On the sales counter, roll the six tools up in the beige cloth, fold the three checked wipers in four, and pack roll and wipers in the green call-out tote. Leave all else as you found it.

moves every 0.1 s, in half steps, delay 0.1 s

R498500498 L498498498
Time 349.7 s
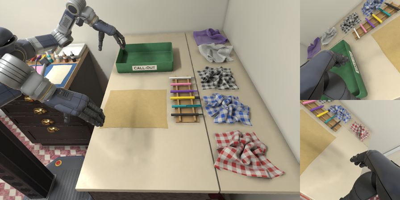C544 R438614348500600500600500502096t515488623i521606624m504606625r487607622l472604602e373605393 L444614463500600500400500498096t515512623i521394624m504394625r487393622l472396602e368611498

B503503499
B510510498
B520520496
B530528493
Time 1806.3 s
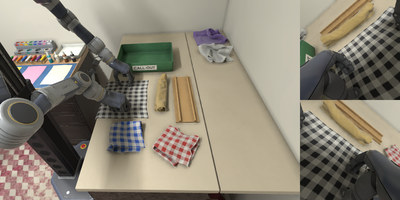C544 R454657398500599510600499509039t515520624i524573626m506573625r490540566l479539559e417580317 L455658445499600492401501515038t515480624i524426625m506427625r490460566l479461560e379593513

Lm500498501
hold
Rt500501500
Lt501500500
R498506498500500500500 L498506502m501498502
L498506502500500500500
Rm501503502
L496506500500500500500
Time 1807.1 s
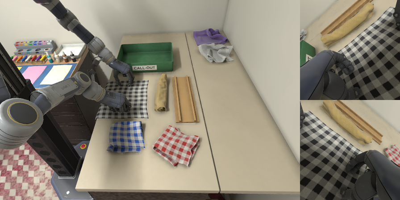C544 R454657398501599511600498509038t515521624i524573626m506574625r490540566l479539559e416580316 L455658445500600492401501515038t515480624i524426625m507428625r490460566l479461560e378593513

R498508498500500500500 Lm500497501
Rt500499500m500503501
R498506500500500500500 L498506500500500500500m500497501
R498506500 Lm500497501
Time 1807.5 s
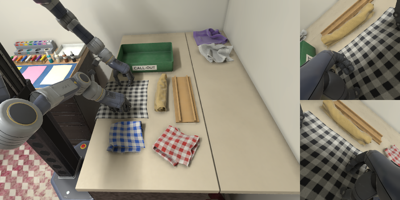C544 R454657398502599511600497509038t515521624i524573626m506574625r490540566l479539559e416580316 L455658445501600492401502515038t515480624i524426625m506427625r490460566l479461560e378593513

hold
hold
Lm500497501
Rt499499500m500502501
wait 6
Rt500498501 Lt500499500
L498506502500500500500
L498506502500500498500m500497500
hold
L498506502
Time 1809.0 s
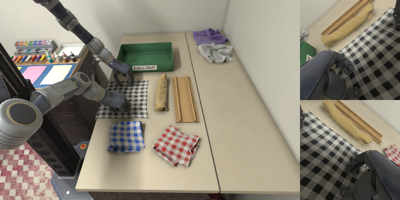C544 R454657398501599511600498509038t515521625i524573626m506574626r490540566l479539559e416580316 L455658445502600491401503515039t515480624i524426625m506425626r490460566l479461560e377593513

Rm500501501 Lm500501500
Lt500498500
L498506502500500498500t500493499i500503500m500504499r500500498l500500498
Lt501489498i499505499m500506498r500500497
Rt499498500 Ll501500497
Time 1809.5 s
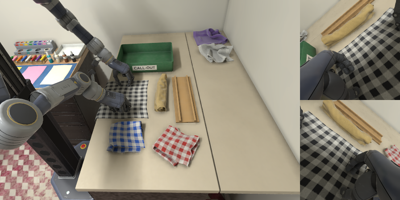C544 R454657398501599511600498509038t515521625i524573626m506573626r490540566l479539559e416580316 L454658445502600491401503515035t515477624i524428625m506427625r490460565l479461559e377593513

Lt500495500i500503500m500503500r500500497l501499497
Rm500502500 Lt500501501m500500501r500500497
Rt500505500i500494500m500495500 Lt500497500i500503500m500502500l500500498
L498504500t501490498i500507499m500506499r500500497l500500498
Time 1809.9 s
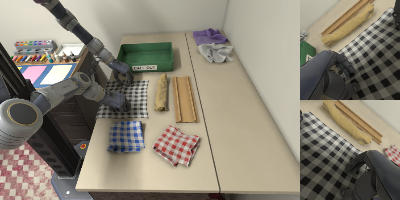C544 R454657398501599511600498509038t515520625i524573626m506573625r490540566l479539559e416580316 L454658445502600491401503515024t516470623i523431625m506430625r490460561l479460556e377593513

Rt500505500i500494500 L498506500t501488497i499507498m500507498l500500498
R498504498t500506500i500494500m500495500 Li500506499m500506499r500499497l500499498
Rt500506500i500494500m500495500 Lt500494498i500504499m500505499l500499498
R500506498i500494500m500495500 L498504502t500496499i500503500r500499498l500499498
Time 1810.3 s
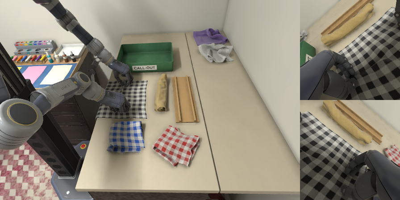C544 R454657398501599511600498509024t515526625i524564626m506566625r490540566l479539559e416580316 L455658445502600491401504515004t517458620i523440623m506438622r490459558l479460553e377593513

Rt500506500i500494500m500495500 L498506500i500503500m500503500
R498506500t499506500i500494500m500495500 Lt500497500r500499498l500499499
Rt499506500i500494500m500494500 Li500503500m500503501l500499499
Rt499507500i500493500m500494500 Lt500496499m500503500r499499499
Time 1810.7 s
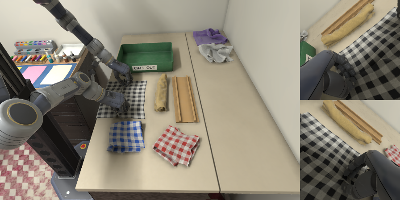C544 R454657398501599511600498509013t515532625i524557626m506561625r490540566l479539559e416580316 L455658445503600491401504515000t517456620i523442623m506441622r490458556l478458551e377593513

Rt500506499i500493499m500495500 Lt500495499i499504500m500504500r499499499
R500504498t500507499i500493499m500495500 Li499504499
Rt500507500i500494499m500495500 Lt500494498m499504499r500499500
R498504498t499505500i500496499m500495500 Lt500493498i500505499
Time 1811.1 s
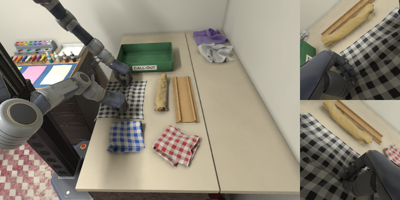C544 R454657398501599511600498509001t516537625i524550625m506556625r490540566l479539559e416580316 L455658445503600491401504515000t517457621i523443624m506442623r490458556l478458551e377593513

Rt499506500m500495500
Rt499508499m500497500 Lm500504499
Rm500500499 Lt500493497i499505498m500504499
Rt500507498i499499500m499497499 Lt500492497m500505499
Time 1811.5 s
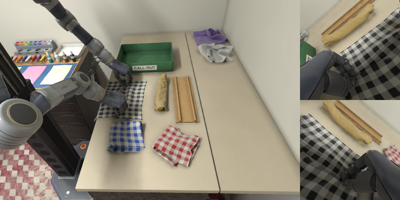C544 R454657398501599511600498509000t515540626i525549625m507553626r490540566l479539559e416580316 L455658445503600491401504515000t517456621i523443624m506443623r490457556l478458551e377593513

Rt501513495i498496498m499493497r500500498l500500498 Li499506498
Rt502518492i497492497m499490496r500500497 L498506502
R500506498t502520491i497491496m499490495l501500497
Rt502518493r500500497
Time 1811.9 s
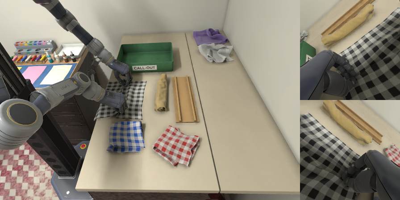C544 R454657398501599511600498509000t515543624i524548625m506550625r490540563l479539557e416580316 L455658445503600491401504515000t516457622i523443624m506444623r490457556l478458551e377593513

Rr500500497l501501498
Ri497493497l501501498
Rr500500497l500500498
R500506498l500500498
Rr500501497l500500498
Rl500501498 L498508502
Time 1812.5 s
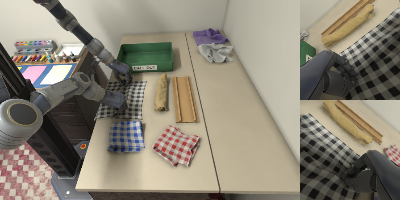C544 R454657398501599511600498509000t514544624i524548625m506550624r490540559l479540554e416580316 L455658445503600491401504515000t516457622i523443624m506444623r490457556l478458551e377593513

Rr500501498l500501498
hold
Rr499501499l500501499
Rr499501499l500501499
R500504498 L496506502
Rr500501499
hold
R500506498
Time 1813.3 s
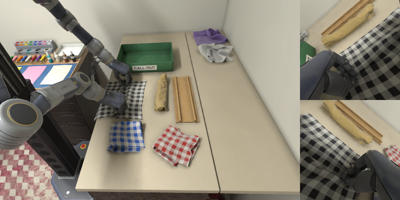C544 R454657398501599511600498509000t514544624i524548625m506550624r490542556l478542551e416580316 L455658445503600491401504515000t516457622i523443624m506444623r490457556l478458551e377593513

hold
L498508502
hold
hold
R500504496
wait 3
L498504502
hold
L498504502
hold
hold
L498502502
hold
